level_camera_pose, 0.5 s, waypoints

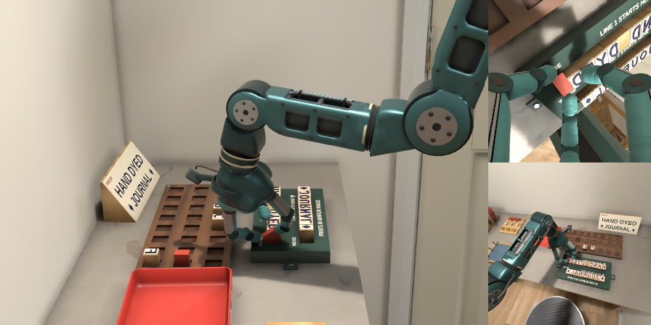R 21 550 1080, 31 85 42, 77 -49 41, 31, tips 0 -25 152, 20 12 152, -20 12 152. Camera 601, -1 37 93, 100 3 0
R505637520531585542577451541031t500500500i500500500m500500500

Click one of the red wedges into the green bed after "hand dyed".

R505638520531585542577451541020t500507499i494497499m506496499
